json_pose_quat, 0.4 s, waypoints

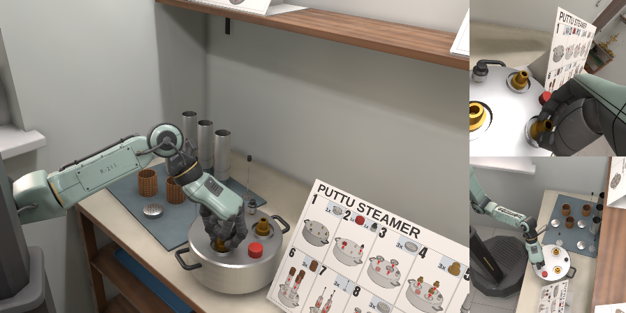R 31 -478 137, 0 0 -100, -68 -73 0, 16, tips 18 39 148, 31 72 149, 8 77 150, -14 51 68. Base. Camera -640 -213 752, 80 -35 -49, -38 -92 3
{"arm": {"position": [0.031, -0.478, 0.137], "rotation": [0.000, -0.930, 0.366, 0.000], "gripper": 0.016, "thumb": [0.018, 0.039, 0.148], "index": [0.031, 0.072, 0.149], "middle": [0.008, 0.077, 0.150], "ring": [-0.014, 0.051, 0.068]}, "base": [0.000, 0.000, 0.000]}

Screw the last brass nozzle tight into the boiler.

{"arm": {"position": [0.033, -0.480, 0.137], "rotation": [0.001, -0.787, 0.616, 0.002], "gripper": 0.000, "thumb": [0.023, 0.062, 0.140], "index": [0.029, 0.062, 0.146], "middle": [0.008, 0.065, 0.145], "ring": [-0.014, 0.052, 0.068]}}
